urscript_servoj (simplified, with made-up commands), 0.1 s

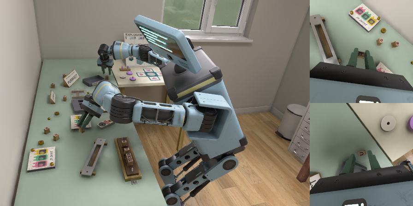R joints 129 61 -108 50 -100 84 94, 537 -691 59, -9 -33 -94, -97 24 0, 38. L joints 127 5 -103 83 -119 101 122, 606 64 87, 48 48 -74, 71 -71 0, 21. Torso joints 341. Base. Camera 410 1089 803, -13 -86 -48, -99 10 10
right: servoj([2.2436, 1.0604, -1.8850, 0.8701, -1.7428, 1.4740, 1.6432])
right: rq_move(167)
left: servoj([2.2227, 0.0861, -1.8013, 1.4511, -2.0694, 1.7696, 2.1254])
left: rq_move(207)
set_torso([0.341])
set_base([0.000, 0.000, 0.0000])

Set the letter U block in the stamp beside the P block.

right: servoj([2.2497, 1.0619, -1.8845, 0.8719, -1.7443, 1.4778, 1.6423])
left: servoj([2.2793, 0.2796, -1.7829, 1.7670, -2.0893, 1.6632, 2.0094])
left: rq_move(221)
set_torso([0.339])
